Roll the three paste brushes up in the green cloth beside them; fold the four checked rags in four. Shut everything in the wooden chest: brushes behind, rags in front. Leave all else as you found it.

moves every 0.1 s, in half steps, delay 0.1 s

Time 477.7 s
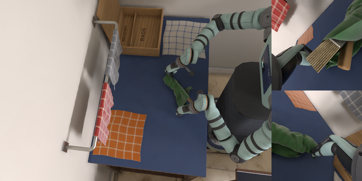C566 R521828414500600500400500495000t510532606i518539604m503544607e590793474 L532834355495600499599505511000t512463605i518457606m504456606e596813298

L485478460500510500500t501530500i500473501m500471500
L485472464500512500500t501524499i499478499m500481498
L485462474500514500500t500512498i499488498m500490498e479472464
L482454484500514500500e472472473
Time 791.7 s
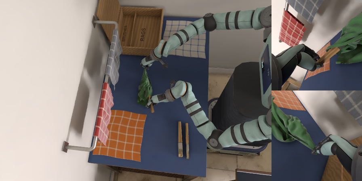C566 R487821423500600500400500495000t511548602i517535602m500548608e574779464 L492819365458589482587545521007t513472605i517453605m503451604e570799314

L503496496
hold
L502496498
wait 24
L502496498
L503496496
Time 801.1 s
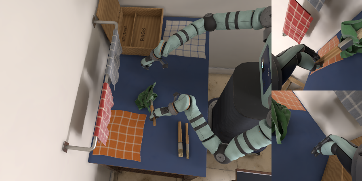C566 R487821423500600500400500495000t510551600i517535603m504535602e574779465 L495819347458589482587545521008t512472604i518453605m505450605e575799297

hold
Rt503489504i500506503m500507503
Rt503486504
hold
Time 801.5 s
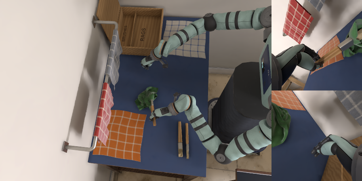C566 R487821423500600500400500495000t511548601i518540605m504535601e574779464 L495818347458589482587545521008t512472604i518453605m505450605e575799297

Rt502490504i500500499m499507504
Rt501495503i500499498m499506503
Rt501492504i501501498m499508504
Rt501488505i501503499m499509504
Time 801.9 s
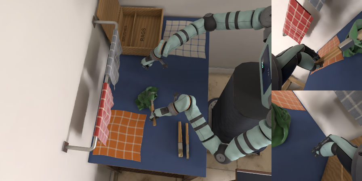C566 R487821423500600500400500495000t511548601i518539604m504534600e574779464 L495818347458589482587545521008t512472604i518453605m505450605e575799297

Rt500488504i501504498
Ri502505500m498508504
Rt499489504i502503501
Rt499491503i502501501m498507504
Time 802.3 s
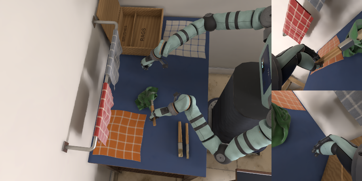C566 R487821423500600500400500495000t512548602i519539602m503536601e574779464 L495818347458589482587545521008t512472604i518453605m505450605e575799297

Rt498490504
R504494499496500499500t498480504i502508502m498516505 L502492500
R506492499490498499500t497464505i502527504m497532506 L504488501
R510488499484498498500t497453503i502540502m498538503 L506480503
R512484496478498499500t499464500i500533500m500529499 L508474503
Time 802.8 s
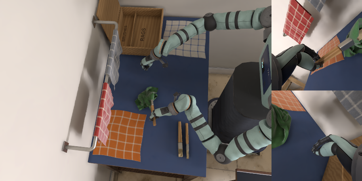C566 R488821423501600495400500494017t510527606i522555605m501558607e575779466 L496817347458589482587545521008t512472604i518453605m505450605e575800298

R514482496474498499500t501479499i498519499m502517498 L508472503
R514482496471498498500i497507499m502508499 L508470503
R514482496471498498500t502496500 L508468503e493496505
R514484496471498498500i498500500m501501500 L508470503e492494503
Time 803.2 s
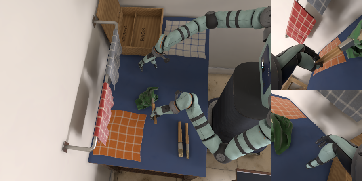C566 R490817421502597475400501493070t510498605i520581604m502581605e578781471 L497811348458589482587545521008t512472604i518453605m505450605e575800298

R513484494471498498500 L508470503t505470486m500510496e493496507
R514482496471498498500i499500501 L508468503
R516484496471498496500t501500499 L508468503
R513484494471498498500i499500501 L508470503
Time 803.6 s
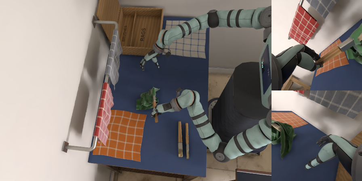C566 R493814420505589455400501491070t511498605i519581605m503581605e581783474 L499805348458589482587545521008t512472604i518453605m505450605e574799300

R513484494471498498500t501500499 L508470503
R513484494471498498500 L508468503
R513484494471498498500 L510470503
R515484494471498498500 L510470503
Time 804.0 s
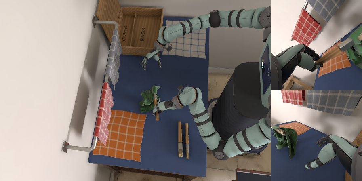C566 R496811418507577437401501489070t512498605i518581606m503581605e585787475 L500799349458589482587545521008t512472604i518453605m505450605e573800302

R515486494471498498500 L508470503e491494509
R513486494471498498500 L508470503e489492509
R513484492471498498500 L508470503
R513486492473498497500 L508470503
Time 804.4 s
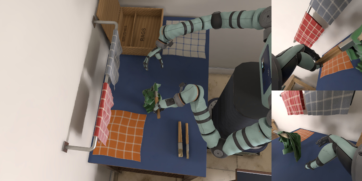C566 R498808416510561422401500488070t512498604i518581606m503581605e588791474 L502793350458589482587545521008t512472604i518453605m505450605e572799305

R513486494473498497500 L508470503
R511486495475500497500 L508474501
R509488495482500498500 L506480501
R507492495490498499500 L504486499
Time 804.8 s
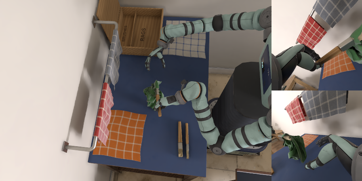C566 R501805415512545412401500487070t512498604i518581606m503581605e590794473 L503788351458589482587545521008t512472604i518453605m505450605e571799308

L504492499t506470486m499510495
R502496500498500500500
hold
hold
